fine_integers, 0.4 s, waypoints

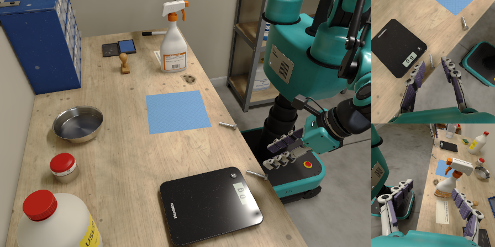R 475 -155 249, 2 82 -57, 100 -2 1, 100. L 449 529 90, 43 -35 -83, -62 -79 1, 44. Camera 777 891 615, -19 -70 -69, -96 27 0
47470,-15463,24853,-16598,-16364,-8682,9958,44910,52910,9030,26790,-9175,7987,4433

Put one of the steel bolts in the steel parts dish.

47393,-15460,24821,-16564,-16362,-8663,9958,45602,53821,7952,26794,-9822,7618,4434
